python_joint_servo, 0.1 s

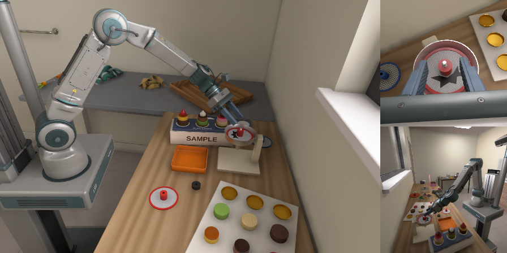R joints -28 30 -7 97 -68 41 -74, 689 106 204, 65 -44 -62, -56 -83 0, 46. Torso joints 516. Base. Camera 477 -672 656, 4 85 -53, 100 -3 3
arm.servo_j([-0.490, 0.531, -0.124, 1.698, -1.179, 0.722, -1.285])
arm.gripper.move(0.046)
torso.move(0.516)
base.move(0.000, 0.000, 0.000)

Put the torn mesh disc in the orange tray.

arm.servo_j([-0.480, 0.558, -0.130, 1.685, -1.190, 0.703, -1.276])
